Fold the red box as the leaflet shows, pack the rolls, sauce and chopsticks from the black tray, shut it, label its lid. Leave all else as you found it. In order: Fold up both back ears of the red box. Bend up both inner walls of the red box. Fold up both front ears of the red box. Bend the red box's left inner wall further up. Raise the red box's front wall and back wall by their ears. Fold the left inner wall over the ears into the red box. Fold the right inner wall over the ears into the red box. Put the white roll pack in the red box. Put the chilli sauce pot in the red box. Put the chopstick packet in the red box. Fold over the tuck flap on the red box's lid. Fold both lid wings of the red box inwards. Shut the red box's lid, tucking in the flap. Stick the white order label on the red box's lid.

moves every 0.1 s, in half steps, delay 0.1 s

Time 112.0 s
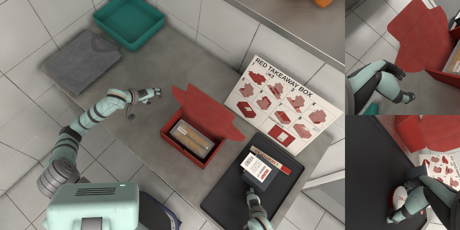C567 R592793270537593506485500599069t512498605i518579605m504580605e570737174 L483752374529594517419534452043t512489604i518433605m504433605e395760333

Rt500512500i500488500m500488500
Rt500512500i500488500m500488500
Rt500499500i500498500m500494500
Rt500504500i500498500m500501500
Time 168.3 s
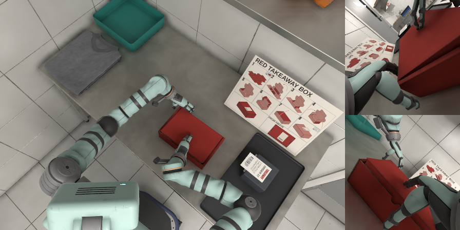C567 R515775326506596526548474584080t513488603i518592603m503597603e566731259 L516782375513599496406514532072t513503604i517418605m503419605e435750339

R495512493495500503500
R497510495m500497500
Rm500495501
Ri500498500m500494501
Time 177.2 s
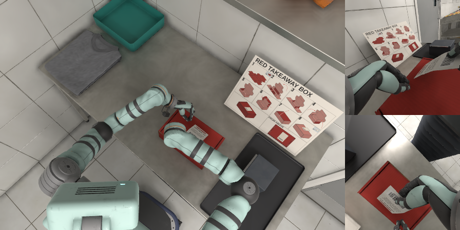C567 R524754330558557558465582455000t513535604i517544604m504544604e560711271 L522766356526586457409508460000t513467605i517457606m504456605e428757336

R503502505500498500500 Lt502480491i499514494m500506497
R505514513498496498500 Lt503478490i498516493m500506497
R507522516497496495500 Lt502488495i499510496m500503499
R506522511 Lt502498499i500503499m500499501
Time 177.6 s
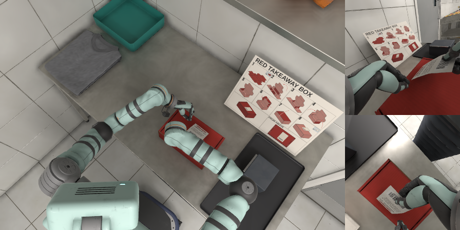C567 R525757332558557558466582453000t513535604i517544604m504544604e560713271 L522766356526586457409508460000t511462603i518459605m503458604e428757336

R500520502496498499500 L508498490t501500500i499501500
R493520492495498503500 L528498473
R492518488492500507500 L546500459500498500500i500502499m500501500
R493516486492500507500 L558502449t501497499e550504478
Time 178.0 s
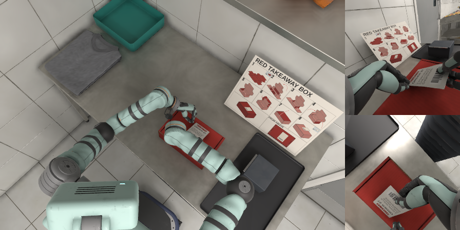C567 R525762333556560557467580450000t513535604i517544604m504544604e558716272 L526766353526586457409508460000t511465604i518458605m503457605e430757335

R492518488492500507500 L553510454
R494520489492500508500 L531526472t501497499i500499500
R494518490492500507500 L511530488i500499500
R493516494493500505500e494520499 L503524497
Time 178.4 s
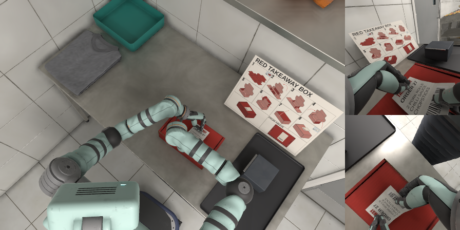C567 R524766330553565554463575446000t513535604i517544604m504544604e558719271 L535769345526586457409508459000t511465604i518460605m503458605e438759331

R495510495495500505500e496518499 L498514498
R499502496498500502500t499506498m500497498
R500498498
R500496500500500500500
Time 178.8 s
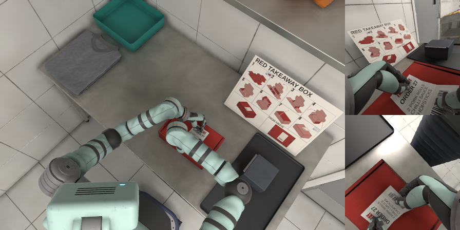C567 R523769330552569551460572443000t513535604i517545605m504544604e557722271 L536772345527586457409508459000t511466604i518460605m503459604e438760329

Lt500497498
Rt500503499i500498499m500498499 Lm500499501
Rt501500500i500500501m500500501
Rt500499500i500501500m500501500
